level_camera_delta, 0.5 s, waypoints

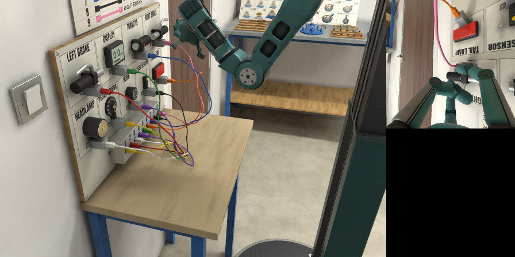R -55 346 1267, -47 48 74, -87 -42 -27, 36, tips 0 30 106, 20 12 152, -22 13 152. Base. Camera 1511, 0 50 87, 100 0 0

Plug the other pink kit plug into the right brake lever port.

R577489516500500500501i502500500m500500500 B500500500
